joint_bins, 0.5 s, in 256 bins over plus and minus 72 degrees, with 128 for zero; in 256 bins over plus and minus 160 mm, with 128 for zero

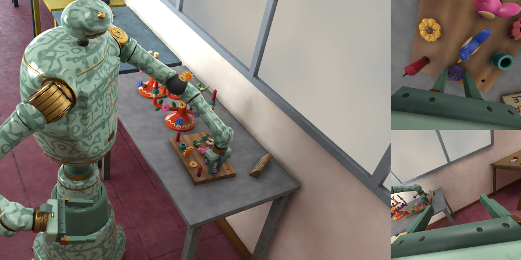R joints -43 32 59 115 -76 73 -82, 289 -475 1143, 84 50 -21, 48 -87 -12, 110. L joints 66 13 -95 34 104 -74 2, 559 208 845, 0 1 -100, 67 74 0, 36. Torso joints 447. Base. Camera 643 -1185 2112, -11 79 -61, 96 25 15

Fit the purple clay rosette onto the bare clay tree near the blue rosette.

128 128 128 128 128 128 128 255 140 144 120 164 129 121 150 74 128 128 128 128
